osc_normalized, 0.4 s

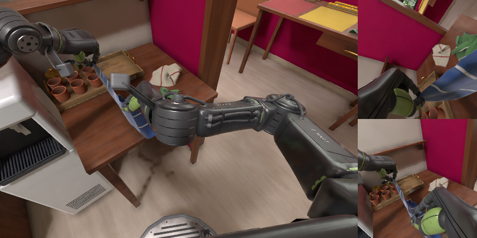R 415 86 205, 27 70 -66, 95 -31 7, 0, tips 16 40 124, 17 51 125, 6 45 63, -10 43 56, -22 42 51. L 612 203 219, 44 18 -88, -63 76 -16, 0, tips 17 -40 124, 17 -54 125, 7 -45 63, -10 -43 56, -22 -42 51. Base. Head -8 52. Camera 97 -9 535, 61 -9 -79, -14 -99 0

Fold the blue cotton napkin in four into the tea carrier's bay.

[-0.121, 0.207, -0.100, -0.062, -0.040, 0.000, 1.00, 0.000, 0.000, 0.000, 0.000, 0.000, 0.000, 0.000, 0.000, 0.000, 0.000, 0.000, 0.000, 0.000, 0.000, 0.000, -0.121, 0.206, -0.097, -0.067, -0.030, 0.001, 1.00, 0.000, 0.000, 0.000, 0.000, 0.000, 0.000, 0.000, 0.000, 0.000, 0.000, 0.000, 0.000, 0.000, 0.000, 0.000, 0.000, 0.000, 0.000, 0.000, 0.000]
